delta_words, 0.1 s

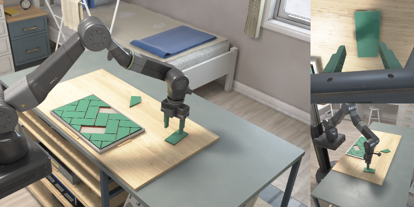R 106 905 1292, 0 100 0, 81 0 -59, 62. Base. Camera 970, 2 52 85, 100 -3 0

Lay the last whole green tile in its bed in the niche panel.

R right 14 down 5 cw 2 B500500500
